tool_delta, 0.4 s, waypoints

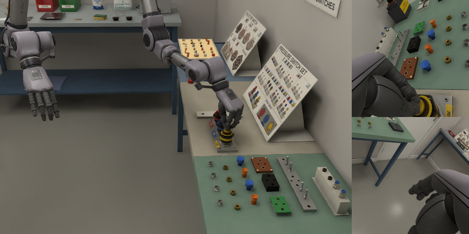R -413 568 1070, 0 100 0, 55 0 -84, 96, tips 15 -12 123, 26 105 124, 5 106 125, -16 106 122, -40 102 103. L 199 689 1172, 1 100 0, -64 0 77, 0, tips 14 -40 125, 21 -51 126, 5 -51 125, -11 -40 66, -27 -38 59. Base. Camera 781, 1 49 87, 100 -1 0

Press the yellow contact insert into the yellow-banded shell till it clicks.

R500500500500500500500t500500500i500500500m500500500r500500500l500500500 L500500510500500500500t501492497i499507497m500502498r500500496l500500497 B500500500
